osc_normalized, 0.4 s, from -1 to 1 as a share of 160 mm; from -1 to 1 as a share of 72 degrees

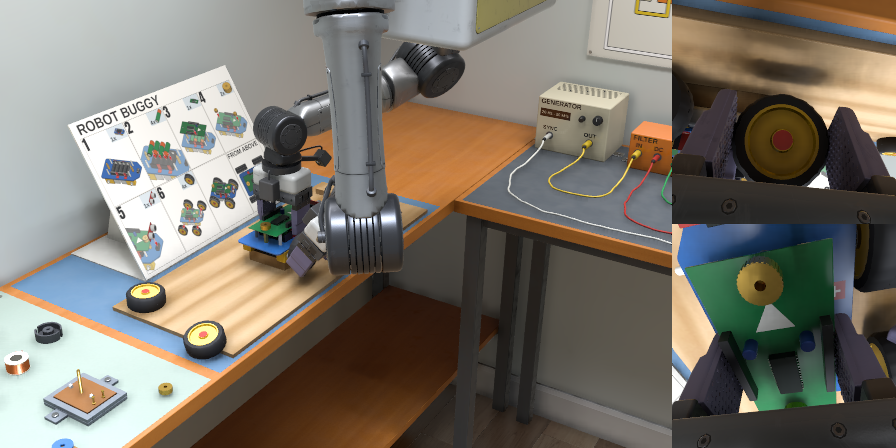R 340 -14 926, -1 0 -100, -100 1 1, 63. L 244 37 903, 57 -1 -82, 1 100 0, 63. Base. Camera -602 1199 1672, 51 -74 -44, -83 -56 -1

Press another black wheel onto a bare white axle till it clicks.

[0.000, 0.000, 0.000, 0.000, 0.000, 0.000, -0.02, 0.044, -0.001, -0.084, 0.000, 0.000, 0.000, -0.09, 0.000, 0.000, 0.000]
